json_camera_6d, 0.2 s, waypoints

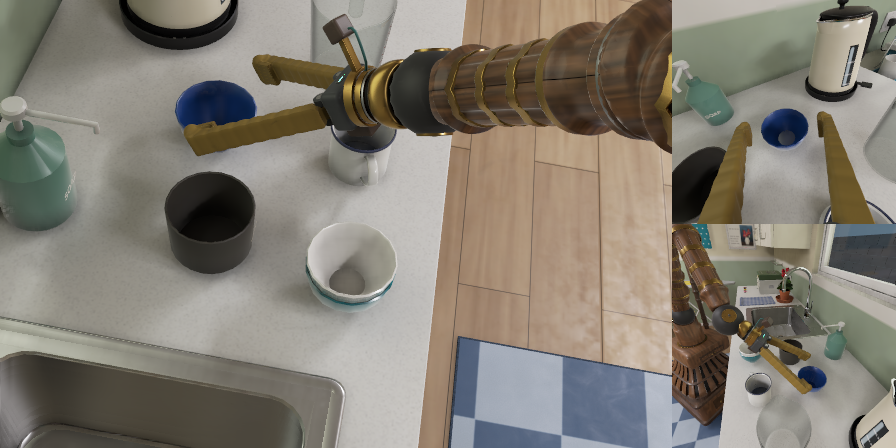R -136 -158 1195, -76 -5 65, 51 -67 54, 133. Camera 1886, 9 -58 -81
{"arm": {"position": [-0.136, -0.158, 1.195], "rotation": [-0.409, -0.742, -0.531, 0.510, -0.669, 0.541], "gripper": 0.133}}

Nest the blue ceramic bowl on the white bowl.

{"arm": {"position": [-0.155, -0.152, 1.220], "rotation": [-0.397, -0.746, -0.535, 0.513, -0.664, 0.544], "gripper": 0.133}}
